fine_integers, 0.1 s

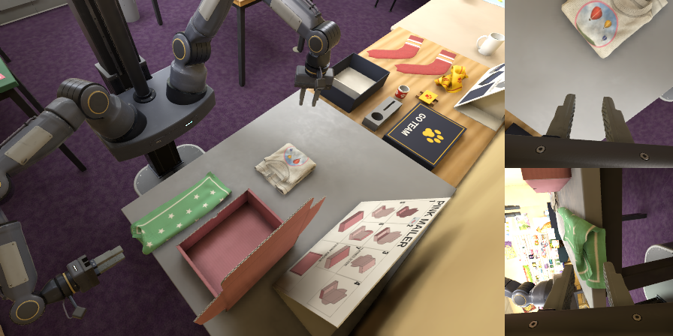R 442 -393 20, 0 96 -28, 0 -28 -96, 34. L 508 343 212, 0 1 -100, -77 -64 0, 31. Base. Camera 867 -265 832, -39 39 -83, 68 73 2
44161,-39273,1961,-18520,-22,-18,3381,50766,34253,21213,-28421,13299,70,3147,0,0,0

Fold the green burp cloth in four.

43030,-38790,1715,-18077,-5,3,3081,50767,34248,21217,-28425,13303,65,3147,-10,-19,2
